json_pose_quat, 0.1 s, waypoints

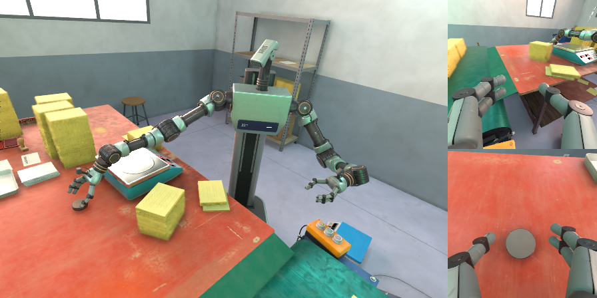R 586 -805 832, 47 -51 -72, -68 -73 8, 90, tips 0 -54 146, 12 54 147, -12 53 146. L 575 209 958, 35 -91 -24, -93 -36 0, 54, tips 0 36 146, 12 -35 146, -12 -35 147. Camera 1373 -211 1591, -87 2 -50, -2 100 9
{"right": {"position": [0.586, -0.805, 0.832], "rotation": [0.168, 0.869, -0.326, 0.331], "gripper": 0.090, "thumb": [0.000, -0.054, 0.146], "index": [0.012, 0.054, 0.147], "middle": [-0.012, 0.053, 0.146]}, "left": {"position": [0.575, 0.209, 0.958], "rotation": [0.349, 0.647, -0.447, 0.510], "gripper": 0.054, "thumb": [0.000, 0.036, 0.146], "index": [0.012, -0.035, 0.146], "middle": [-0.012, -0.035, 0.147]}}

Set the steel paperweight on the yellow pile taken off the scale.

{"right": {"position": [0.586, -0.802, 0.815], "rotation": [0.169, 0.869, -0.326, 0.331], "gripper": 0.086, "thumb": [0.000, -0.053, 0.146], "index": [0.012, 0.050, 0.147], "middle": [-0.012, 0.050, 0.146]}, "left": {"position": [0.575, 0.209, 0.957], "gripper": 0.053, "index": [0.012, -0.034, 0.147]}}
